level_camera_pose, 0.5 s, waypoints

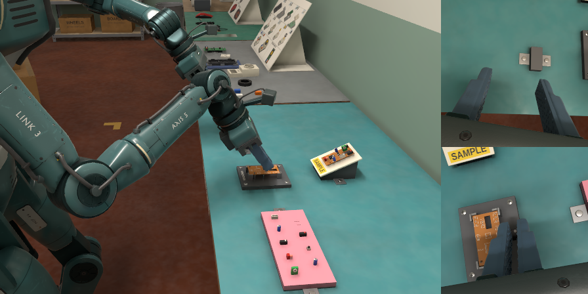R 100 428 747, 56 82 6, 10 0 -99, 8. L -9 360 987, 59 81 -3, -4 -1 -100, 50. Base. Camera 494, 0 46 89, 100 -1 0
R525607437556582506510500401008 L498590497559581497496499400050 B500500500

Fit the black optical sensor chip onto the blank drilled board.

R521611446556582506510501401000
